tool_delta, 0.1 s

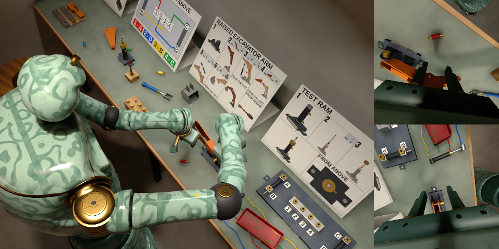R 152 1129 565, 9 99 -14, -80 -1 -60, 50. L 1 1186 690, 13 98 17, -80 0 59, 44. Base. Camera 1267, 0 84 54, 100 0 0

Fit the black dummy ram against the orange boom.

R500500500 L500500500 B501494498
